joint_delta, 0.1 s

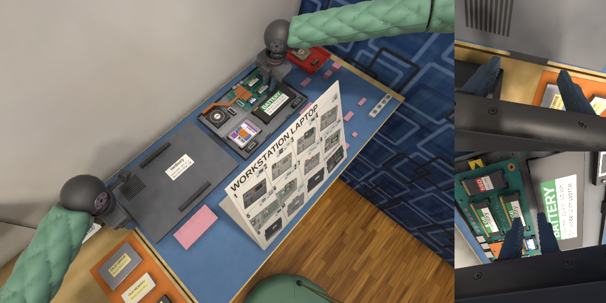R joints 84 68 -107 97 85 -67 120, 731 -530 70, 1 1 -100, -100 0 -1, 21. L joints 60 38 -76 104 66 -90 -27, 729 114 68, 0 0 -100, -100 0 0, 80. Torso joints 801. Base. Camera 401 -6 793, 31 -29 -90, -71 -70 -2

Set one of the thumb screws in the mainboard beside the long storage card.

R515551478528498506477500 L501500501499501499499500 T498
